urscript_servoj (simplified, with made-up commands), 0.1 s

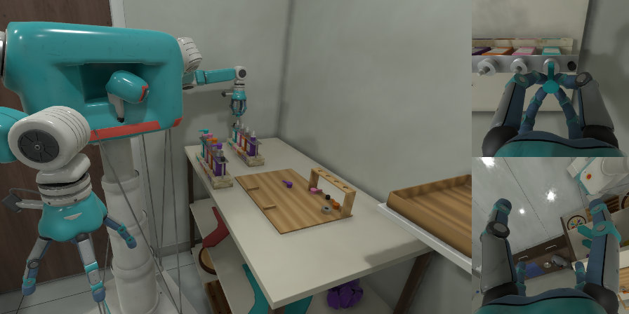R joints 68 46 -69 92 -100 86 148, 485 -202 214, 0 0 -100, 0 100 0, 126, tips 0 -73 123, 72 0 123, 0 72 123, -72 0 123. L joints -60 32 72 90 68 -98 -43, -168 703 207, 0 0 -100, -90 -43 0, 18, tips 0 16 122, 15 0 122, 0 -15 122, -17 0 122. Torso joints 581. Base. Camera 867 -232 542, -68 62 -40, 66 75 4
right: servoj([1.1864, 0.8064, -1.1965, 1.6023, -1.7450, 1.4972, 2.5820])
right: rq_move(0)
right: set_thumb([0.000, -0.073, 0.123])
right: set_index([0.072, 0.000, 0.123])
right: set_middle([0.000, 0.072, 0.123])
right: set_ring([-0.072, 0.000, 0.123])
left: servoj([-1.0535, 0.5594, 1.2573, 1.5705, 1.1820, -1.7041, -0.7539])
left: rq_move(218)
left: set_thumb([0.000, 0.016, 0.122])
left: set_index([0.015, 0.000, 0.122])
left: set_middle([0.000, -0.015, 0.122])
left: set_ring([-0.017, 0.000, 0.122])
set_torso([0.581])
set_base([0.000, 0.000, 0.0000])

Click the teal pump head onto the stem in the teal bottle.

left: servoj([-1.0458, 0.5558, 1.2394, 1.5553, 1.1643, -1.6818, -0.7726])
left: rq_move(248)
left: set_thumb([0.000, 0.003, 0.115])
left: set_index([-0.005, 0.000, 0.109])
left: set_middle([0.000, 0.005, 0.110])
left: set_ring([0.004, 0.000, 0.111])
